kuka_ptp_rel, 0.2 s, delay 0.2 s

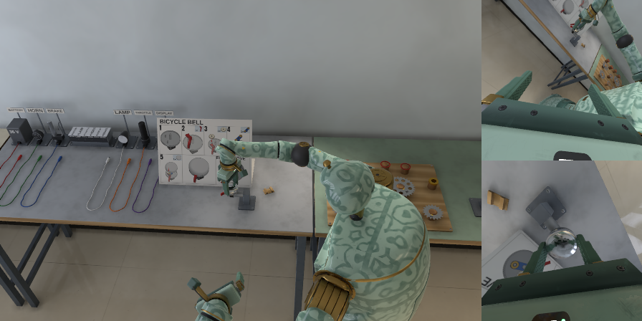R joints 92 20 -75 50 -142 117 173, 646 -207 96, 0 0 -100, 6 100 0, 57. L joints 20 63 37 125 -100 117 -28, 361 323 311, 37 -72 -59, -64 -66 40, 110. Torso joints 289. Base. Camera -73 882 1433, 38 -63 -67, -88 -48 -5

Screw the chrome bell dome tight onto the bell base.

R: PTP_REL {A1 1.42, A2 0.22, A3 -3.61, A4 0.07, A5 4.08, A6 -2.09, A7 -24.06}
R: GRIP(72.2)
L: PTP_REL {A1 0.04, A2 0.02, A3 -0.04, A4 0.02, A5 0.01, A6 -0.03, A7 0.05}
